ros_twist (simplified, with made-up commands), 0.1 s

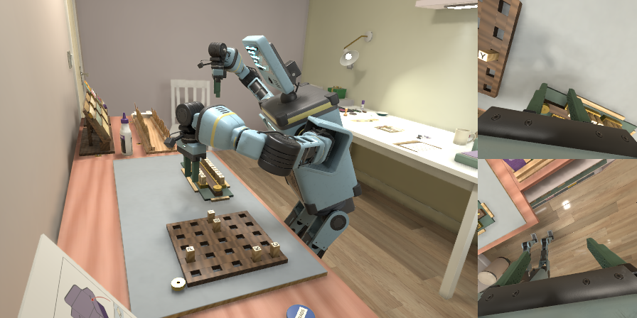R 365 -349 1258, 0 0 -100, 0 -100 0, 110. L 502 309 1088, 0 0 -100, 46 -89 0, 40. Base. Camera 511 1283 1509, -16 -93 -35, -99 15 4

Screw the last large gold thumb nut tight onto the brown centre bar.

right_twist: {linear: {x: 0.000, y: 0.000, z: 0.000}, angular: {x: 0.00, y: 0.00, z: 0.00}}
right_gripper: {position: 0.110}
left_twist: {linear: {x: 0.000, y: 0.000, z: 0.000}, angular: {x: 0.00, y: 0.00, z: 0.00}}
left_gripper: {position: 0.040}
cmd_vel: {linear: {x: 0.015, y: 0.133}, angular: {z: -0.22}}
